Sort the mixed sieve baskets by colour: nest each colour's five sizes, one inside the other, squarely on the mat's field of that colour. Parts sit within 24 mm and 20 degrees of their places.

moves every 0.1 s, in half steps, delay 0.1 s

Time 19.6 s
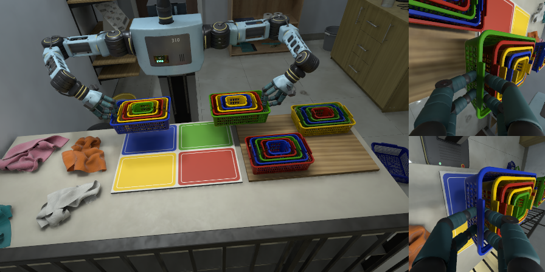C543 R393655454562579505578438506000t519495630i519507631m481508631r481495630e322609518 L555655466438579495422438494000t519507630i519494630m481494630r481507631e576607544

R501530501500498500500i500464470m500464470r500523487
R501546501
R500554500500496503500
R500556500
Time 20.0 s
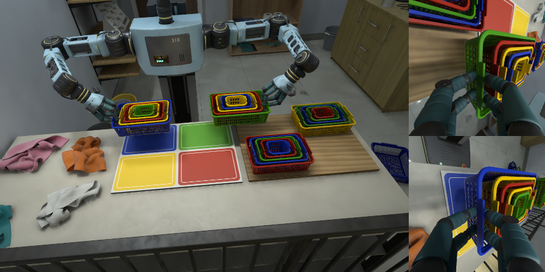C543 R393660453561579505579439506000t519495630i519507631m481507631r481495630e322609517 L555655466438579495422438494000t519507630i519494630m481494630r481507631e576607544

R500554503
R500566503
R500580503
R500582503499500501500
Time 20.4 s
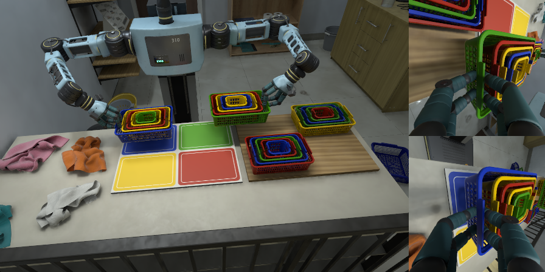C543 R393670453560580506579440507000t519495630i519507631m481507631r481495630e322610515 L555655466438579495422438494000t519507630i519494630m481494630r481507631e576607545

R499572501498500507500
R499552501497502514500
R501534501498502521500 L497498503
R503520503496502525500 L479498501
